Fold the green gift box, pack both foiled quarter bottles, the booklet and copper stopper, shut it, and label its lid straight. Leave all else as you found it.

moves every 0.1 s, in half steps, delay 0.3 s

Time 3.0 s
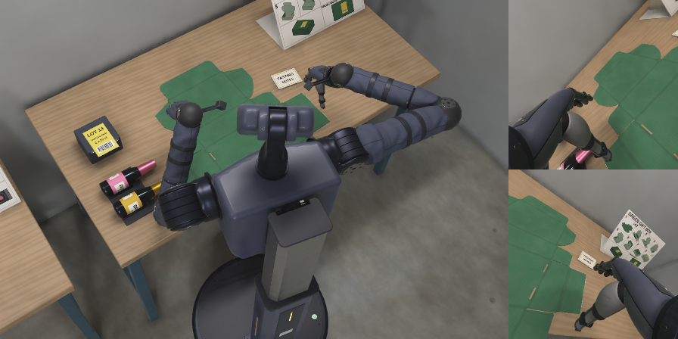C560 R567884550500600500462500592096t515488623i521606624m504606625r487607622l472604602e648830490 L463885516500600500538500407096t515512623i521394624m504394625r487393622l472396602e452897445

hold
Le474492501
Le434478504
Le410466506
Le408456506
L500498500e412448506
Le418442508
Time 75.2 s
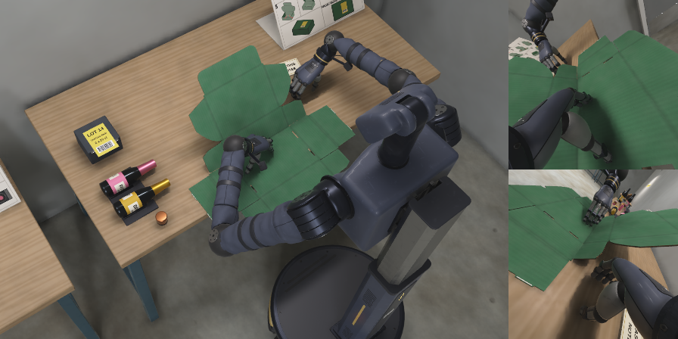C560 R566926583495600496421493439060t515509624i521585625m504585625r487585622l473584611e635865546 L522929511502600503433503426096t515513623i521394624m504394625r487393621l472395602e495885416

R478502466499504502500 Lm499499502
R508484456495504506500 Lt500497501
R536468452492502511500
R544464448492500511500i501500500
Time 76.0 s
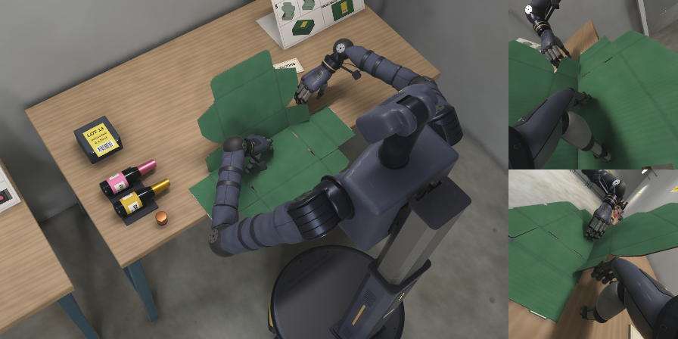C560 R570919567486599490421483442060t515509624i521584625m504585625r487585622l473584611e656869542 L522929511502600503433504426096t515513623i521394624m504394626r487393621l472395602e495885416

R477526430
R471532433501500498500
R461526438505498494500
R449510451508494489500 Lt500496501
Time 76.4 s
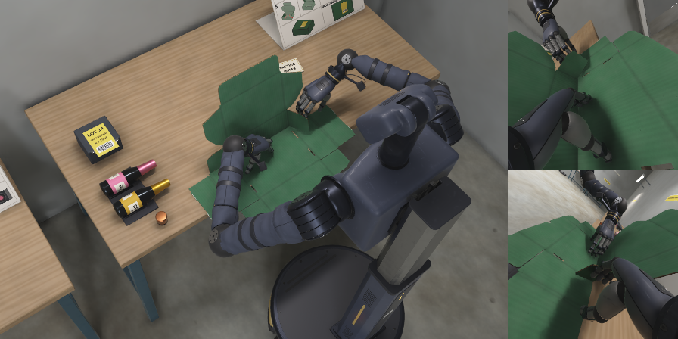C560 R568918550484598488421480442060t515509624i521584625m504584625r487585622l473584611e662871539 L522929511502600503432504426096t515513623i521394624m504394626r487393621l472395602e495885416

R443502469511488486500
R446506492510482487500l499504499 Lm498499500
R453512509507482490500l499504498
R462516517506484495500l499504498
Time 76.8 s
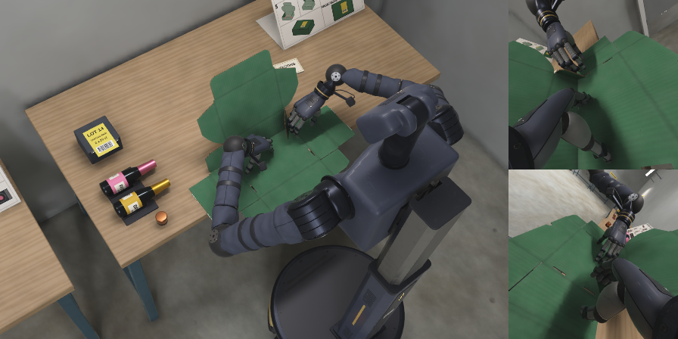C560 R558921539492599493423489437060t515509624i521584625m504584625r487584622l473583611e653874539 L522929511502600503432503426096t515513623i521394624m504394626r487393621l472395602e495885416

R472514517505488496500l499504498
R486508509501494498500l499505498 Lt501496501
R500500503500502500500l499504499
R522490494500508500500r500501499l499503499
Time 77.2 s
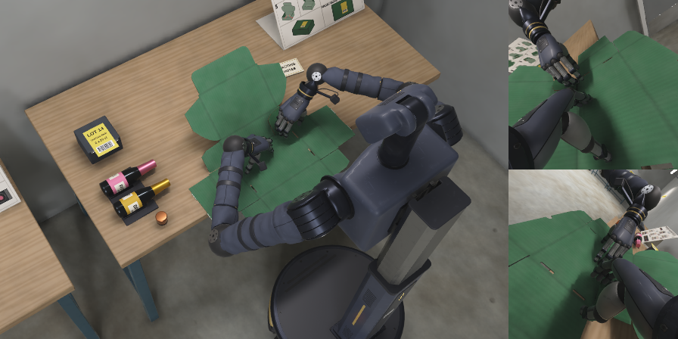C560 R550924542498600497431497428060t515509624i521584625m504584625r487584622l473584611e640874541 L522929511502600503432503426096t515513623i521394624m504393625r487393621l472395602e495885416

R540484490500512500500
R549482492500514500500l500500499 Lm499500502
R552484501498514499500l499502498
R549490515498512499500l499503498e556482502 Lt501495501
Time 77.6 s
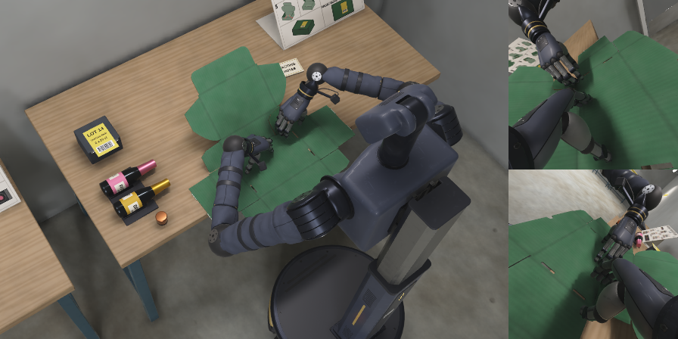C560 R554922540497600498428497431060t515509624i521584625m504584625r487585621l473585610e646873541 L522929511502600503432503427096t515513623i521394624m504393625r487393621l472395602e495885416

R546498525500510497500r500500501e549480502
R541504531500510497500 Lt501494501
R539506535501510498500
R541506531501512498500
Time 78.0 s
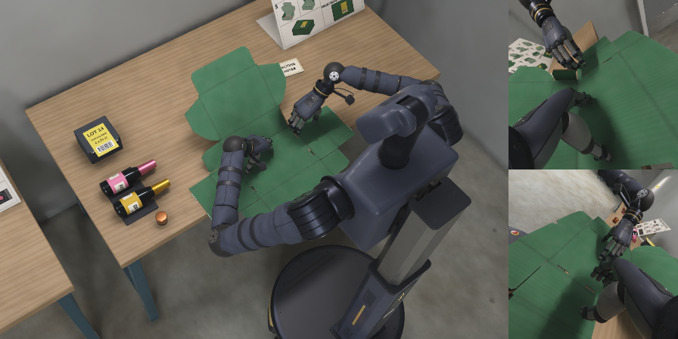C560 R566919542498600498421497438060t515509624i521584625m504584625r487585621l474583611e659870541 L522929511502600503432503426096t515512623i521394624m504393626r487393621l472395602e495885416

R552504521500518500500 Lt501497501m498501501
R568502506496526505500
R572498494494528508500
R560498490496522509500
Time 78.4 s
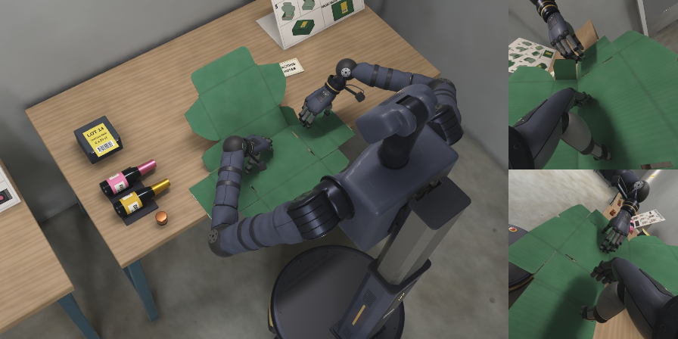C560 R576920548498600499415498447060t515509624i521584625m504584625r487585622l473583611e669867539 L522929511502600503432503426096t516511623i521394624m504393626r487393621l472395602e495885416

R539500495496516505500 Lt500496501
R517502500
hold
R498502503500500500500 Lm498500500
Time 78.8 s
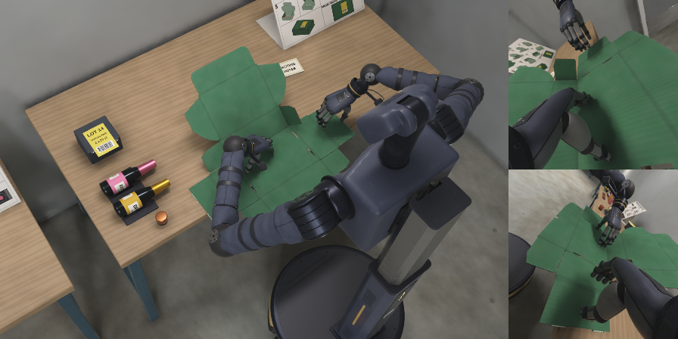C560 R589919546492600497408492463060t515509624i521584625m504584625r487585622l473583611e686859533 L522929511502600503432503426096t515512623i521394624m504394626r487393621l472395602e495885416

hold
hold
hold
Rt504497500i500504500m500504500r500504500l499505499
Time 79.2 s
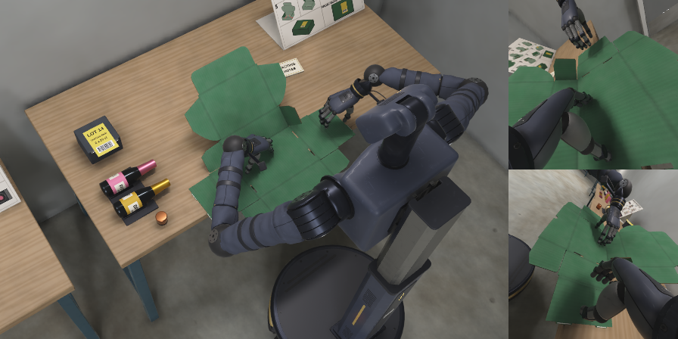C560 R589919546492600497407492464060t515509624i521584625m504584625r487585622l473583611e687859533 L522929511502600503432503426096t515512623i521394624m504393625r487393621l472395602e495885416

Rt514488501i499501501m500515500r500514499l501508498
Rt513483499i500515498m500515500r500515499l501506498
Rt513478496i501515498m501515499r499515498l499505498 Lm499501502
Rt512477492i502515498m501515498r498515496l497505499
Rt512481492i503515496m501515497r498515496
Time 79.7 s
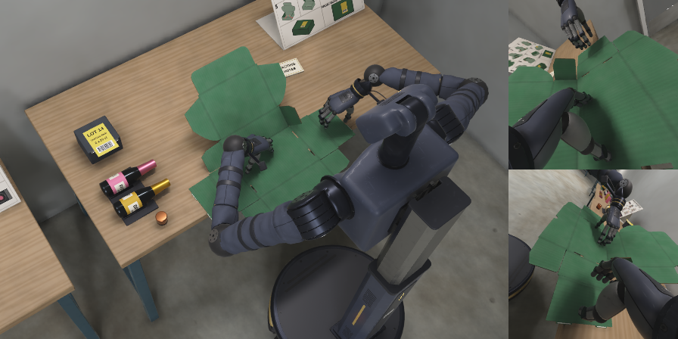C560 R589919546492600497407492463074t523501625i521587626m504594625r487594622l474588609e687859533 L522929511502600502432503426096t515512623i521394624m504393625r487393621l472395602e495885416

Rt513485490i502515495m500515496r498515495l498505498
Rt514489490i502514494m500515495r498514493l498505498
Rt514491491i501514493m500515494r499514492l498506497
Rt511497494i501514492m500515493r499514492l498506497
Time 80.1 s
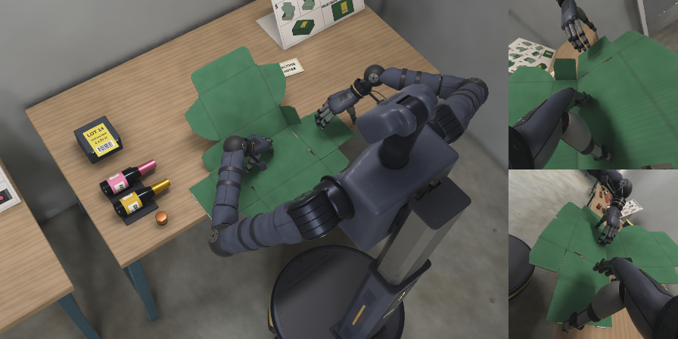C560 R589919546492600497407492463096t539478618i523608622m505613623r485613618l472593608e687859533 L522929511502600503432503426096t515512623i521394624m504394625r487393621l472395602e495885416

Rt512498494i501512492m500513494r499511492l498506497
Rt513496491i501510492m500509495r499509493l498508495
Rt512498492i501508493m500507496r499507495l498508495
Rt513498491i501509492m500506497l498507495
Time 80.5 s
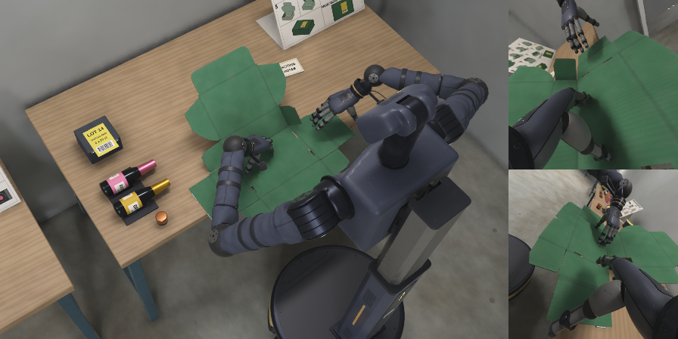C560 R589919546492600497407492463096t556472610i525627613m505632615r484631608l470599605e687859533 L522929511502600503432503426096t515512623i521394624m504394625r487393621l472395602e495885416

Rt513500491i501509491m500505498r500503498l497509494
Rt513501491i501507493m500504498r500504496l497508494
Rt513499487i500504495m500505497r500504496l497507494
Rt513500487m500505497
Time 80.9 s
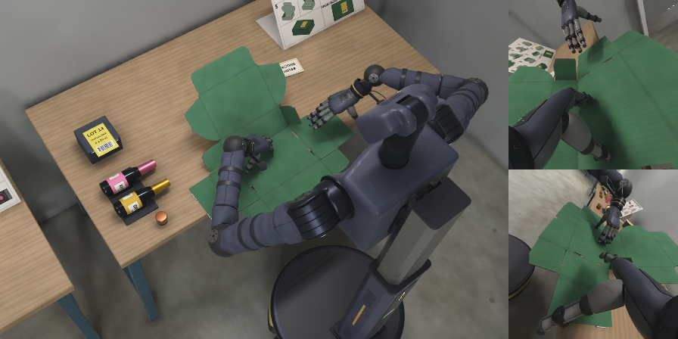C560 R589919546492600497407492463096t573474602i526638603m505642610r483640602l467609599e687859533 L522929511502600503432503426096t515512623i521394624m504394625r487393621l472395602e495885416

Rt511501488i500502497m500505497r500502499l499504496
Rt509502490i501504494m500505496l499504496
Rt509503490i501504495m500504496l499504496
Rt507503492i501504495l499504496
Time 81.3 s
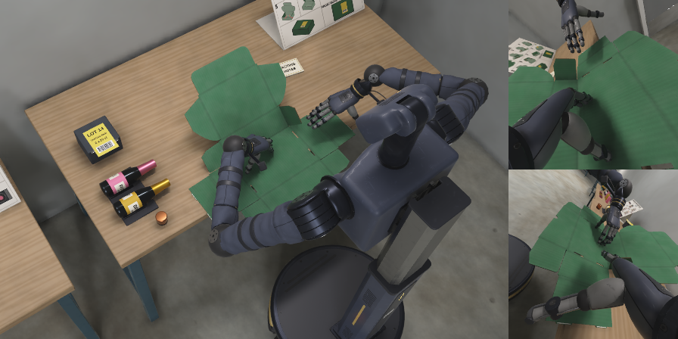C560 R589919546492600497407492463096t590476588i526641600m505648607r483644598l464615594e687859533 L522929511502600503432503426096t515512623i521394624m504394625r487393621l472395602e495885416

Rt507503492l499504496
Rt507504490r500500499l498503496
Rt507504490i499500500l498503496
Rt507504489i500499501l498503496 Lm498501501
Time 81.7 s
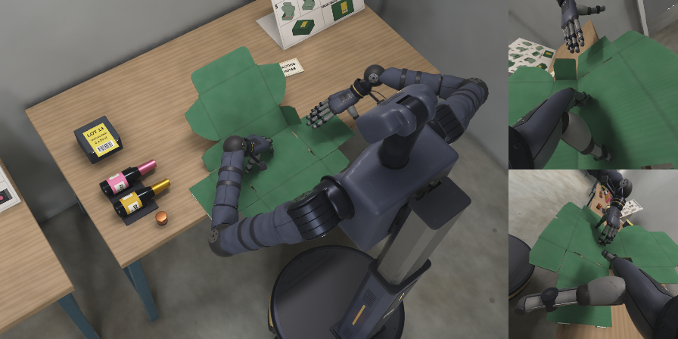C560 R589919546492600497407492463096t601480576i527645595m505653602r483645598l463620589e687859533 L522929511502600503432503426096t515512623i521394624m504394625r487393621l472395602e495885416

Rt505504492
Rt506504491i500498502l499503496
Rt506505489r500500501l499503496
Rt505503489l499503496
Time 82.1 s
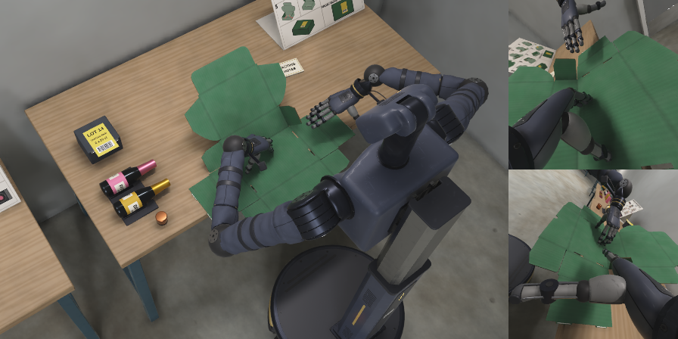C560 R589919546492600497407492463096t610485564i527645595m505653602r483645597l462622587e687859533 L522929511502600503432503426096t515512623i521394624m504394625r487393621l472395602e495885416

Rt504501484
Rt503500483l500500499
Rt503501484r500500499
Rt502503489l501498502
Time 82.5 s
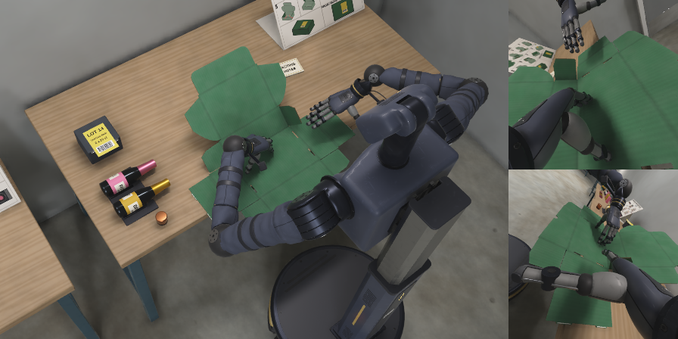C560 R589919546492600497407492463096t618498555i527644596m505653602r482645597l461625583e687859533 L522929511502600503432503426096t515512623i521394624m504394625r487393621l472395602e495885416

Rt502503491r500500499 Lt501496501
Rt501502494
Lm499501501
hold
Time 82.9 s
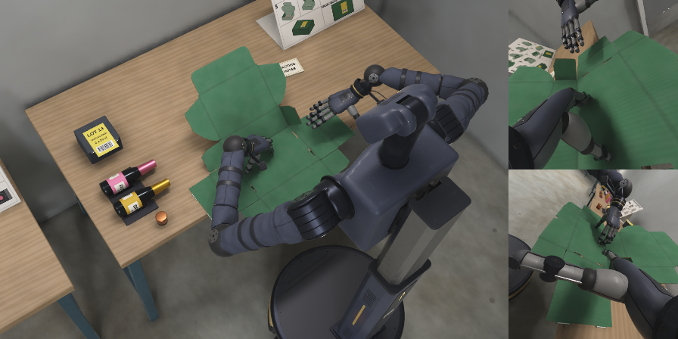C560 R589919546492600497407492463096t621499536i527644596m505653602r483645597l461624584e687859533 L522929511502600503432503426096t515512623i521394624m504394625r487393621l472395602e495885416

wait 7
Lm498502501
hold
hold
hold
hold
hold
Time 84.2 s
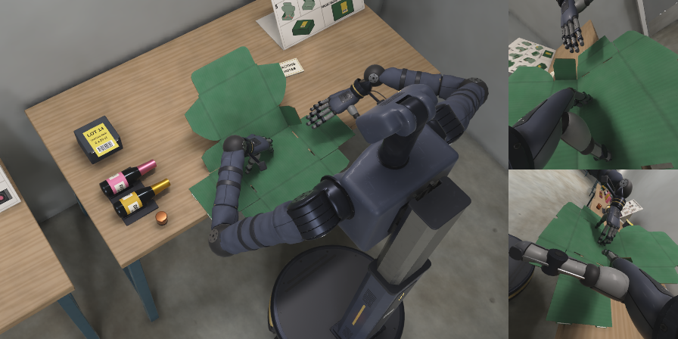C560 R589919546492600497407492463096t622502532i527644596m505653602r483645597l462623584e687859533 L522929511502600503432503426096t515512623i521394624m504393625r487393621l472395602e495885416

hold
hold
hold
hold
hold
Lm499502502
hold
hold
hold
hold
Lt500496500
hold
hold
Lt500495501m498503501
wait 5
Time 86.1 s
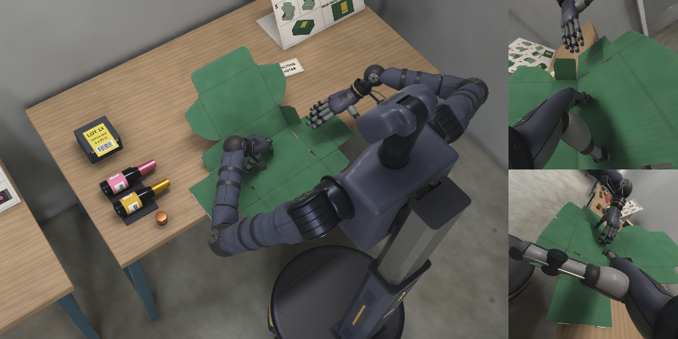C560 R589919546492600497407492463096t622502532i527644596m505653602r483645597l462623584e687859533 L522929511502600503432503426096t515512622i521394624m504393625r487393621l472395602e495885416

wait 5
R511506478499504502500
R523512452498510503500
R533516430499516504500
R539518415499520504500
R544520408499522504500
R543518410499520504500
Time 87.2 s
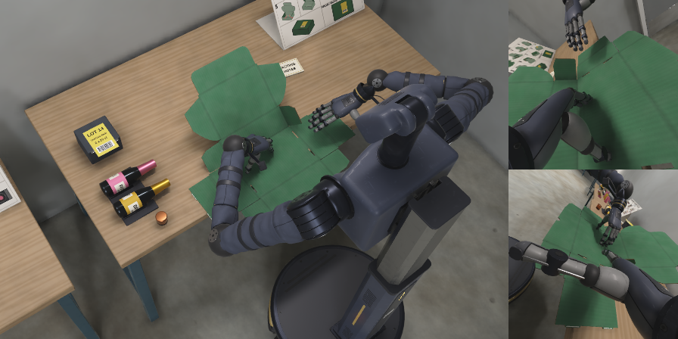C560 R593921539490599497406490469096t622502532i527644596m505653602r483645597l462623584e694853529 L522929511502600502432503427096t515512622i521394624m504393625r487393621l472395602e495885416

R535514421496516505500
R527512438498514503500 Lm499503502
R525512444498512503500
R520516440499512504500e522512464
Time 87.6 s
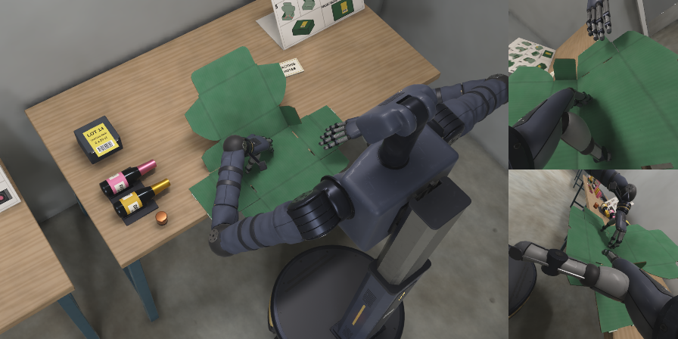C560 R602924518487599498402487484096t622502532i527644596m505653602r483645597l462623584e703843525 L522929511502600502432503427096t515511622i521394624m504393625r487393621l472395602e495885416

R515518434499514504500e524530448 Lt501496501m499503501
R510520430499516504500e525542434
R499528422499518504500
R483536412501518506500
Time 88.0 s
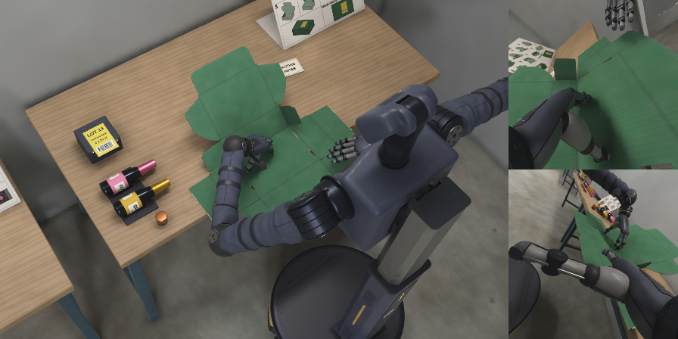C560 R607927504483599499402483494096t622502532i527644596m505653602r483645597l462623584e708845516 L522929511502600503432503426096t515511622i521394624m504394625r487393621l472395602e495885416

R476542409501518506500
R472546414501516506500
R466558442500510503500
R461566475499506502500
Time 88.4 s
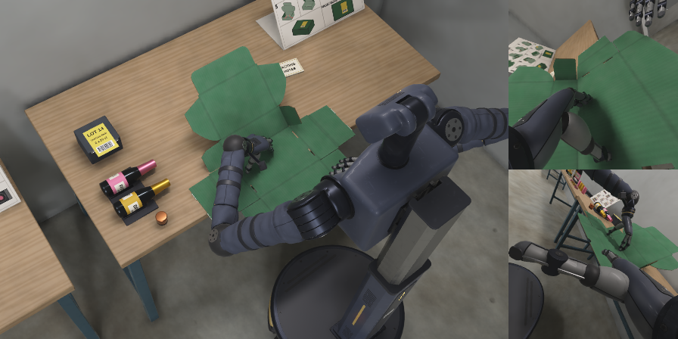C560 R605935483478598502403478509096t622502532i527644596m505653602r483645597l462623584e712861489 L522929511502600503432503426096t515512622i521394624m504394625r487393621l472395602e495885416

R451546505499502502500
R443512519
R450476523498500499500
R464446525500500497500l498500500 Lm499503502
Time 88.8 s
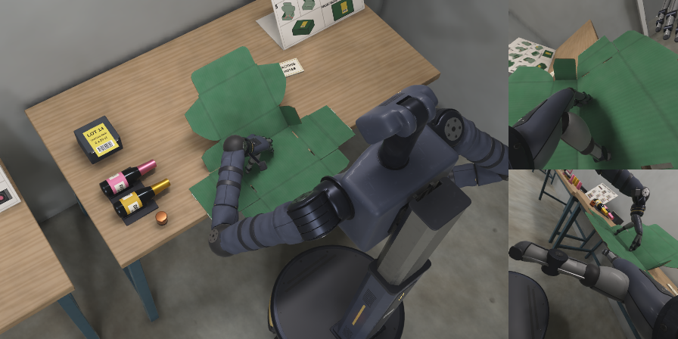C560 R598946475477597503404476515096t622502532i527644596m505653602r483645597l462623584e705875473 L522929511501600502432503426096t515511622i521394624m504393625r487393621l472395602e495885417

R470428530l496501499
R469424534r499499502l493502497
R465434544r499498503l492503495 Lt500497501m502504502
R459448557l492504493 Lm503504501
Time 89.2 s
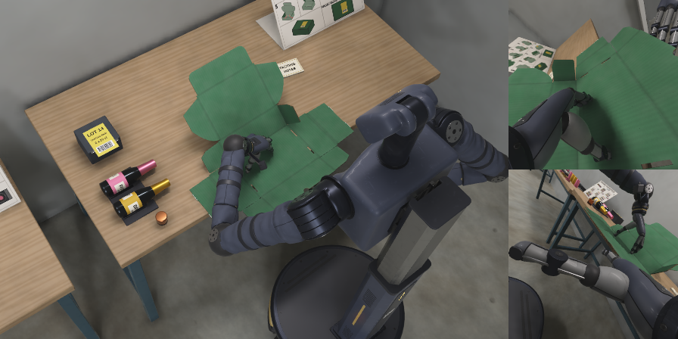C560 R589940480478597504404477514096t622502532i527644596m505653602r483644598l462621587e700880481 L522928512501600502433503426096t516510622i521394624m501393625r487393621l472395602e495885417

R452468567500500500500r500501499l496505493
R447486570r500503496l499506493 Lm504505501
R452512567r500506493l503506492
R460532560r497507491l506502498 Lm505505501
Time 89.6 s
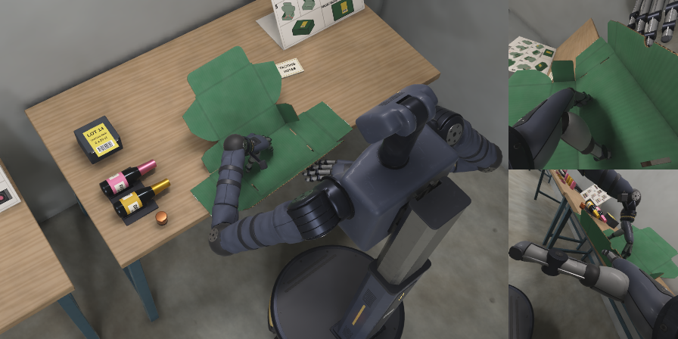C560 R581928489478598503403478514096t622502532i527644596m505653602r482642601l457621587e693884494 L522928512501600502433502426096t516509623i521394624m501392625r487393621l472395602e495885417

R472540547r493507491l504500501 Lt499498500m505506501
R486542532r490502495 Lm505506501
R496530522m498500500r488499500l500501499 Lm505506502
R500518513m496496505r489495505l500499501
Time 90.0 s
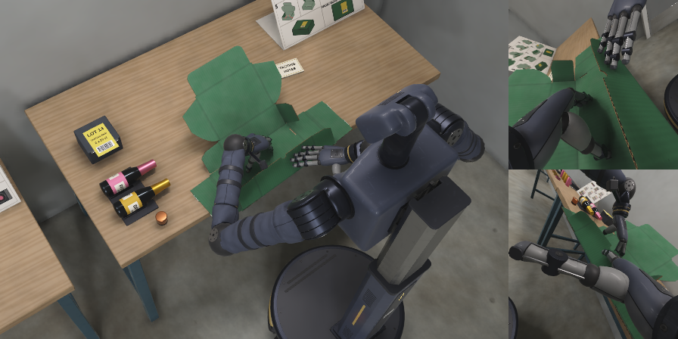C560 R572931502478597503404477514096t622502532i527644596m505653602r485648594l460626582e686887502 L522929512501600502433502425096t516509623i521394624m502392625r487393621l472395602e495885417

R503498502m494492509r490489512 Lt502498501
R509480492m494489512r490488513l500498502 Lt503498501
R525470476m495488512r491489511l501498502 Lm502506501
R539468462m499494505r497493508
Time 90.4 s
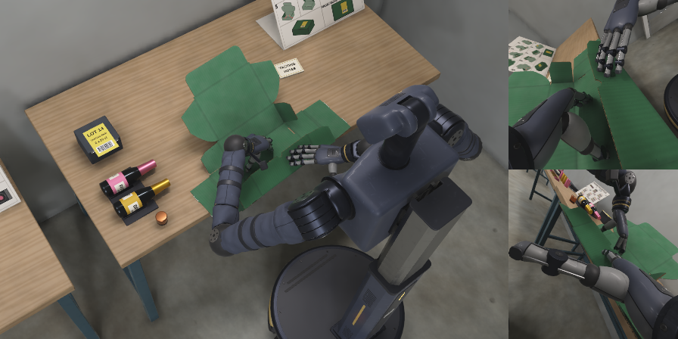C560 R571934504474597505404474512096t622502532i527644596m505656599r483650590l461625583e686887502 L522929512501600503433502426096t514509623i521394624m505393625r487393621l472395602e495885417

R551476459m503504496r505496505
R559490465m504508492r512499503 Lm501505502
R565504484m504508492r511503498 Lm500505502
R566514502m502504496r508506493 Lt502498501
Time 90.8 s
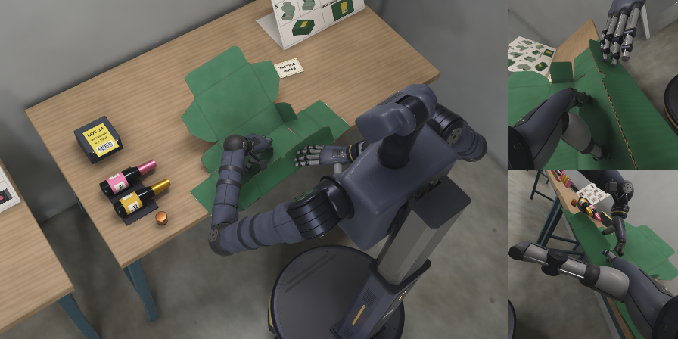C560 R577927497477597504404476514096t622502532i527644596m500644611r475640602l462623585e693883497 L522929512501600502433502426096t515510623i521394624m506394625r487393621l472395602e495885417

R558518513r500505494
R545516517r496503496 Lt503498500
R524510511 Lt503499500m500504501
R508504503r497500500
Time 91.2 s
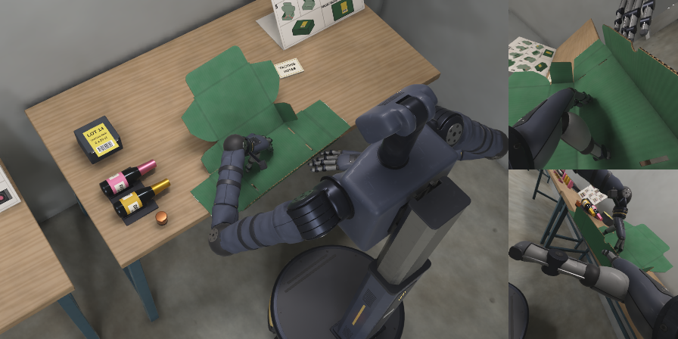C560 R592928494477597503404477514096t622502532i527644596m504653602r488643600l462623585e705870496 L522929512501600503433503426096t514510623i521394624m505394625r487393621l472395602e495885417

hold
Lt504498501
hold
Lm500503502
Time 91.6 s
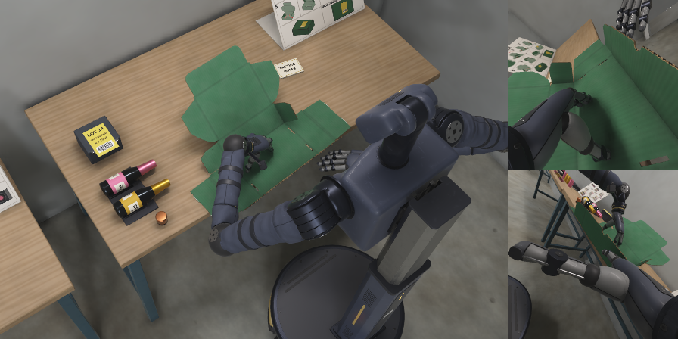C560 R597930496478597503404478514096t622502532i527644596m504653602r482645597l462623585e707866497 L522929512501600503433503426096t514510623i521394624m505394625r487393621l472395602e495885417

hold
hold
Lt505498500m499503501
Lt505499500
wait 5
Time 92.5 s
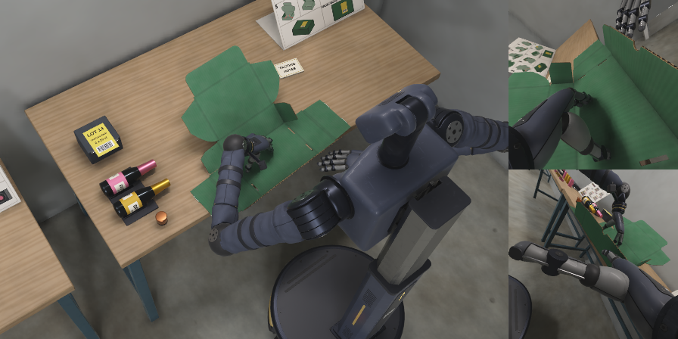C560 R596930496478597503404478514096t622502532i527644596m504653602r482645597l462623585e707866497 L522929512501600502432503427096t516510622i521394624m504394625r487393621l472395602e495885417

hold
Lt505499500
Lt506499500
Lm499503501
hold
Lm499503501
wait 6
Lt505499501m499503502
hold
hold
Lt503498500
hold
Lm500502501
hold
hold
hold
hold
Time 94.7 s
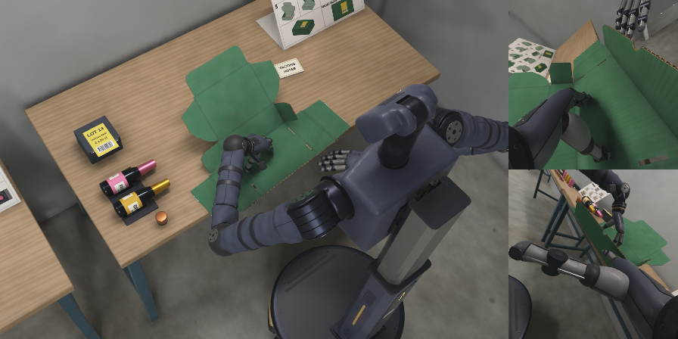C560 R596930496478597503404478514096t622502532i527644596m504653602r482645597l462623585e707866497 L522929512501600502432503426096t516510622i521394624m504393625r487393621l472395602e495885417

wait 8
Lm499503501
hold
hold
hold
hold
hold
Lm500504501
hold
hold
hold
hold
Lm500504502
hold
hold
hold
hold
hold
hold
hold
Lm499504502
hold
hold
hold
hold
hold
hold
Lm500504501
hold
hold
hold
hold
hold
